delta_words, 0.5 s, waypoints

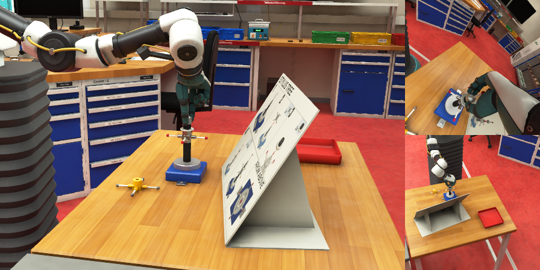R -35 282 1137, 0 100 0, 13 0 99, 19, tips 15 30 124, 24 63 125, 6 64 126, -10 40 66, -21 39 59. Base. Camera 437, 0 28 96, 100 -2 0

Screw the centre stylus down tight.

R left 1 down 1 away 1 cw 40 close 18t502518493i499492497m499490496r500500496l501500496 B500500500
